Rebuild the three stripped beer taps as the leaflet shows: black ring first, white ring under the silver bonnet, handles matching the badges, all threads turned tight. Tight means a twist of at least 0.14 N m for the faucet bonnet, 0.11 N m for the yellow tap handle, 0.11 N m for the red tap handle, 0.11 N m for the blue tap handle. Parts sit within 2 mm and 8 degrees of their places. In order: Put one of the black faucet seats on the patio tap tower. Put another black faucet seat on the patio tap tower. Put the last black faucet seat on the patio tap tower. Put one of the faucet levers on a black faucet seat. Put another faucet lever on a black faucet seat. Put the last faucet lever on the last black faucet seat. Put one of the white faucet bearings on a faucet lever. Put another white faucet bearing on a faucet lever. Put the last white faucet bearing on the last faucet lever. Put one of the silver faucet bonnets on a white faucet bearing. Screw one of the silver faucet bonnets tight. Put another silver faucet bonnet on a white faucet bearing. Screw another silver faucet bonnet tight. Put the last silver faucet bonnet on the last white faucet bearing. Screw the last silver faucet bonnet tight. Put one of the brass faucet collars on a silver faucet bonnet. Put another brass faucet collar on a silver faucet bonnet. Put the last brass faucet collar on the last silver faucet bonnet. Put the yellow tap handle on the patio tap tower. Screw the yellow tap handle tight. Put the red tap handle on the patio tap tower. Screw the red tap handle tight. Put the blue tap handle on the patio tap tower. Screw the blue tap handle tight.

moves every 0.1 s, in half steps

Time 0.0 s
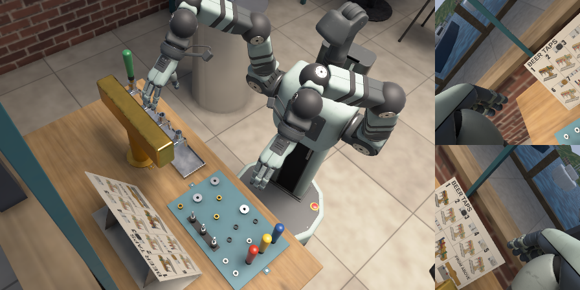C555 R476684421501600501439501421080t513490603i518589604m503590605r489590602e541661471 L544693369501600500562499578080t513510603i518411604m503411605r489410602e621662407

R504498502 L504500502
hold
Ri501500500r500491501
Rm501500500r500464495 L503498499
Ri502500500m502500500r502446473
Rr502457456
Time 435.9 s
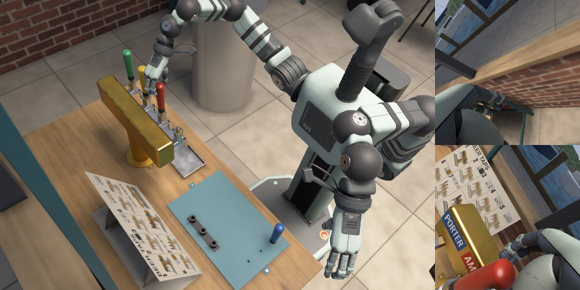C555 R467716459502600498445500417038t512513605i520565605m506564605r492533555e526679521 L569675312500600500509500600080t513510603i518411604m503411605r489410602e623642376

R505498498500390500500t500501500
R507500499498396499500t500504500i500497500m500497500
R504498497497402501500t500508500i500493500m500493500
R504494497498422504500t500510500i500490500m500490500
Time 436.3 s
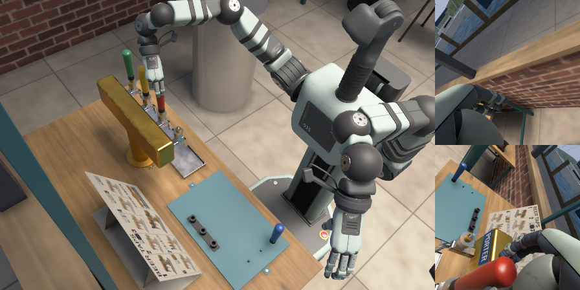C555 R467716459501600499530499405032t513517605i520562605m506561605r492533555e521667498 L569675312500600500509500600080t513510603i518411604m503411605r489410602e623642376

R507494499499458502500t500510500i500489500m500490500
Rt500503499i500501500m500501500
Rt501508498i499500499m500501499r500500498
R504498502
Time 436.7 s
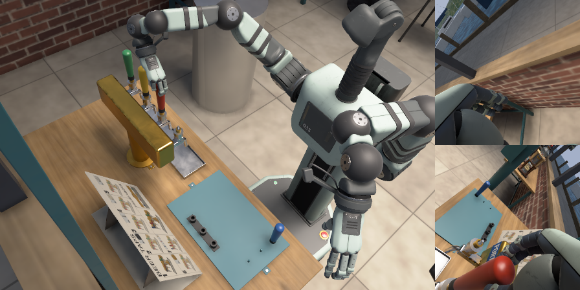C555 R467716459500600499547499412027t512519605i520559606m506558606r492533555e521666492 L569675312500600500509500600080t513510603i518411604m503411605r489410602e624642376

Rt501509498i499494499m499495499r500500497
R502498496500520500500
R504498497500546500500i500493499r500500498
R505498503500570500500r500500498
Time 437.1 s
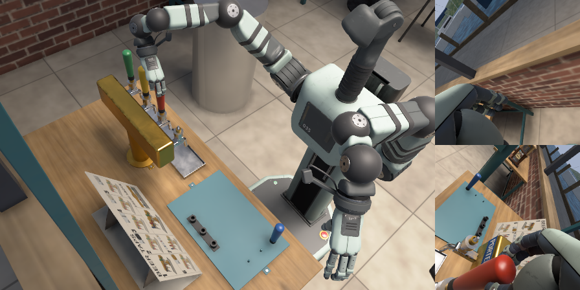C555 R467716458501600499532499405025t513521604i520560605m505557605r492534552e521667498 L569676311500600500509500600080t513510603i518411604m503411605r489410602e624642376

R505498504500586500500r500500498
R502498505500598500500
R499498502502608501500t501510498r500501498
R501496498502614501500t502511497i499493498m500495498r500501498
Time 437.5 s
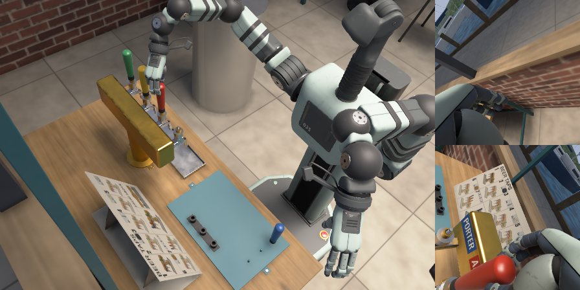C555 R467716459502600499462500408025t512521604i520560605m505557605r492534550e525679520 L569675312500600500509500600080t513510603i518411604m503411605r489410602e623642376

R502496496500616500500t502512497
R502498496499616502500r500501498
R503496499499616502500e508436455
R503498499500616500500r500501499e520400418
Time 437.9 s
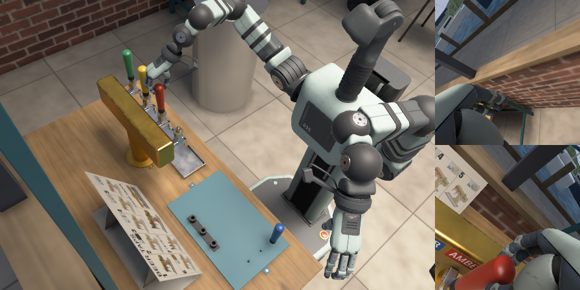C555 R467716459502600499405502470024t512521604i520559605m505556605r491535547e527674518 L569675312500600500509500600080t513510603i518411604m503411605r489410602e623642376

R503498499500616500500t502508498i499495499m501497499r500501499e532380380
R504498500500616500500e539390346
R504498502499618502500e538422321
R502498501501610503500t501505499i499497499m500499499e529460321
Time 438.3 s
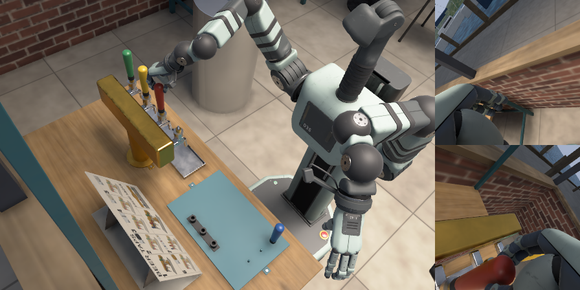C555 R468717459503600498416503554025t512520604i520559605m506556605r491536547e535652487 L569675311500600500509500600080t513510603i518411604m503411605r489410602e623642376

R503498499501588503500t500501500i500499500m499500500e515492350
R503498499499562502500t500499500i500501500e507508394
R502496501499532502500m500501500
R503496504500504500500i500501500e506502478
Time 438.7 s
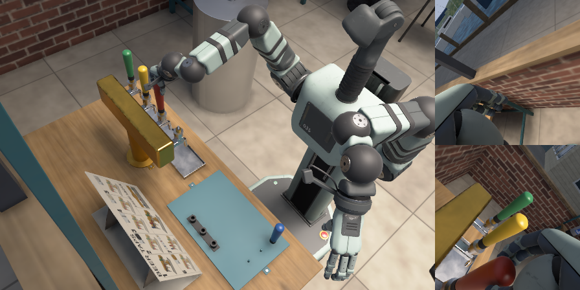C555 R467716458501600498451502587028t511518604i520560605m505558605r491536547e537651464 L569676311500600500509500600080t513510603i518411604m503411605r489410602e624642376

R503498504500482500500t501499500i500502500m500501500e515490505
R503498504500458500500t501496500i500504500m500504500
R501500503500426500500t501495500i500505500m500506500r500499504
R502500501500412500500i500503500e520480605
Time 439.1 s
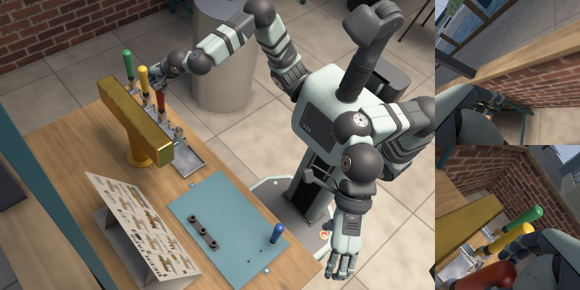C555 R467716459502600499426502568034t512515604i520564605m505561605r491536547e542647474 L569676311500600500509500600080t513510603i518411604m503411605r489410602e624642376

R503498499500428500500t500498500i500501500r500500505
R501498498500448500500r500499505
R501500498498456499500e499508562
R502500496498456499500r500499503e468536589
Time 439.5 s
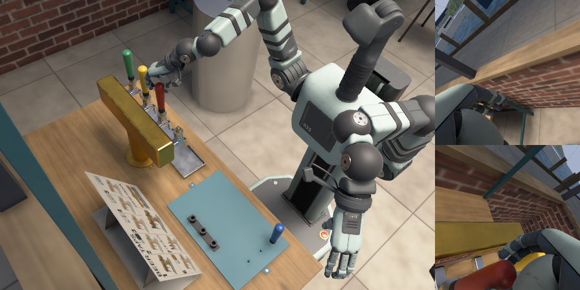C555 R467716458502600498404502528038t512514604i520565605m505564605r492534554e544646490 L569675312500600500509500600080t513510603i518411604m503411605r489410602e623642376

R503498499500452500500e445566609
R502498505500442500500e439590613
R502498505500430500500e449598600
R501498503500422500500
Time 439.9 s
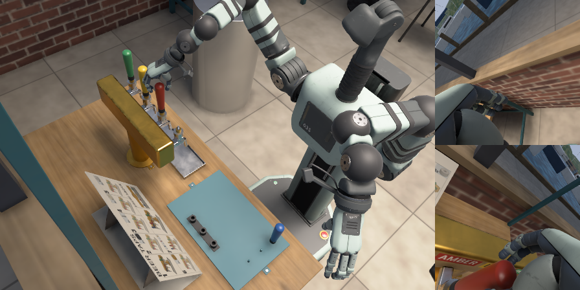C555 R467716458502600498401502484038t512513604i520565605m505564605r492534555e533664514 L569675312500600500509500600080t513510603i518411604m503411605r489410602e623642376

R503498499500408500500e471584559
R504498495500394500500e466580537
R504502497500388500500e468552507
R503500499500386500500
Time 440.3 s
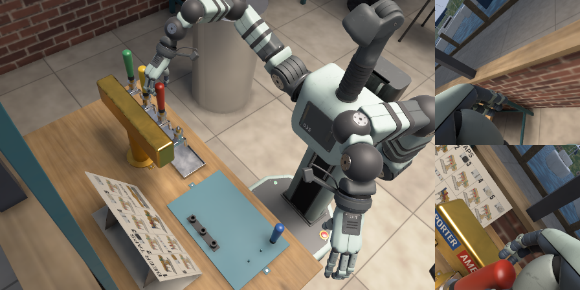C555 R467716458502600498431500427038t512513604i520565605m505564605r492534555e527679522 L569675312500600500509500600080t513510603i518411604m503411605r489410602e623642376

R504498500501388503500
R505498498501392503500t500501500m500499500
R506500496500396500500t500505500i500496500m500496500
R504498495497402501500t500508500i500492500m500492500
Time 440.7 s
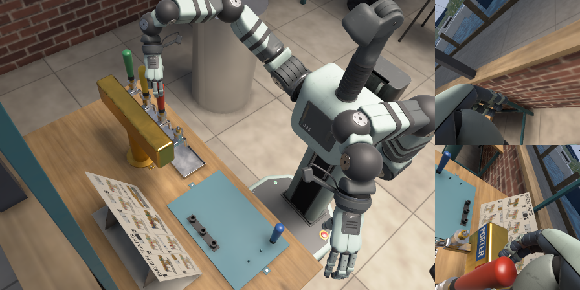C555 R467717459501600500516500401036t512515604i520564605m505563605r492534555e522669504 L569675312500600500509500600080t513510603i518411604m503411605r489410602e624642376

R504494497497428501500t500511500i500490500m500490500
R506494501500468500500t500503500i500497500m500498500
Rt501504499i499499499m500500499
Rt501509498i499498499m500499499r500500497
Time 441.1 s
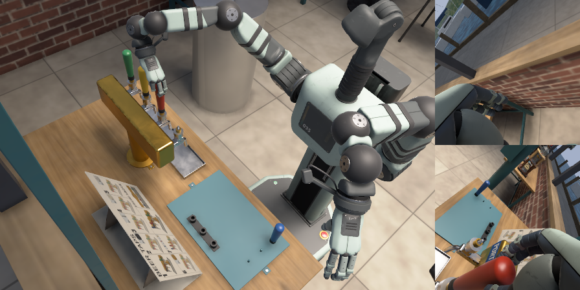C555 R467716459501600499547499412027t512519605i521559605m505558605r492534555e521666492 L569675311500600500509500600080t513510603i518411604m503411605r489410602e624642376

Rt501511497i499496499m500497498
R504498497500500500500t501509498
R504496497500506500500t501514496i499491498m500493498r500500498
R503496499500528500500t502521493i498487497m500489497r500500498
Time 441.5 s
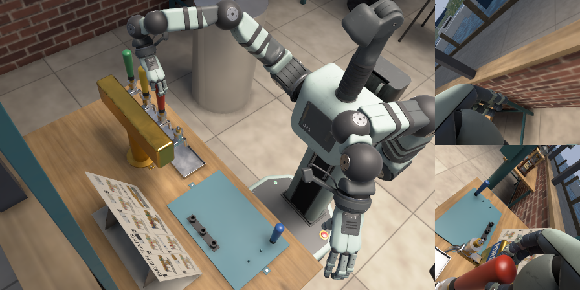C555 R467716459501600499545499411025t513521604i520560605m505558604r492534552e521666492 L569676311500600500509500600080t513510603i518411604m503411605r489410602e624642376

R504498502500554500500t502523492i498486496m500488496r500500498
R505498503500578500500t502516496i499490498m500492498r500500498
R505498504500592500500t502518495i499489498m499491497r500500498
R501498503500602500500t503517495i498490498m499492497r500501498
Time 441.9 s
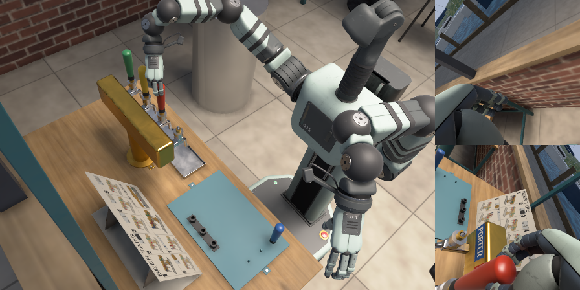C555 R467716459502600499493499400024t512521604i521559605m505557605r492534549e523675513 L569675312500600500509500600080t513510603i518411604m503411605r489410602e624642376

R500498500502610501500t503520494i498489497m499491497r500501498
R501498498502616501500t503522492i498488496m500490496
R502496496499618502500t504524492i498487496m500489496r500501499
R503496499499616502500
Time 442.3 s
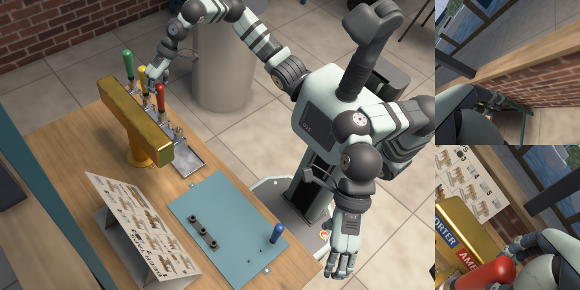C555 R467717459502600499420501439023t512521604i520558605m505557605r492535547e526680522 L569675312500600500509500600080t513510603i518411604m503411605r489410602e623642376

R503498499500616500500e512420439
R501498498500616500500t503520494i498490497m500492497e526386401
R503498499500616500500t503517495i499491498m500493498e537380365
R504498500500616500500e540400335
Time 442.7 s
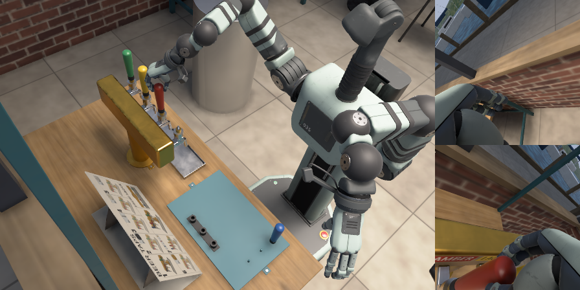C555 R467717459503600498402503522024t512521604i520559605m505557605r492536547e531659503 L569675312500600500509500600080t513510603i518411604m503411605r489410602e623642376

R504498502501616503500t502515496i499492498m500494498e534436316
R502498501501600503500t501507498i499496499m500497499e523474333
R503498499499578502500t500499500i499500500m500500499e512502366
R503498499499550502500i500501500m500501500e506510414
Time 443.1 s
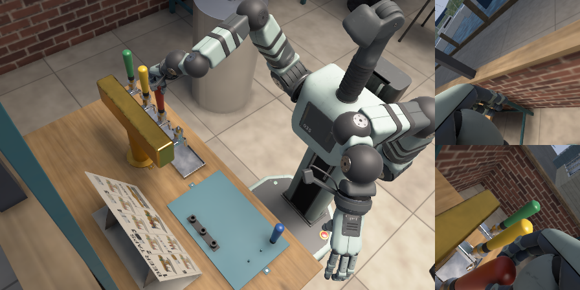C555 R467717459502600498443502582026t512520604i520559605m505557605r492536547e537651469 L569676311500600500509500600080t513510603i518411604m503411605r489410602e623642376

R504498502499522502500i500501500
R503498504t501500500i500501500m500501500
Rt501499500i500502500m500502500
R502498501501488498500t501494500i500505500m500505500r500499501
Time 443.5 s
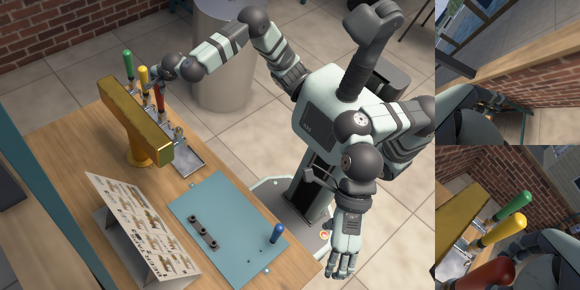C555 R467716459501600498452502588029t512519604i520561605m505559605r492536547e537651464 L569675312500600500509500600080t513510603i518411604m503411605r489410602e624642376

R502498501501472498500i500505500m500505500r500499504
R502498501500446500500t500496500i500503500m500504500r500498505
R502498501499416502500t500499500i499500500r500499505
R504498502499418502500i500499500r500499504
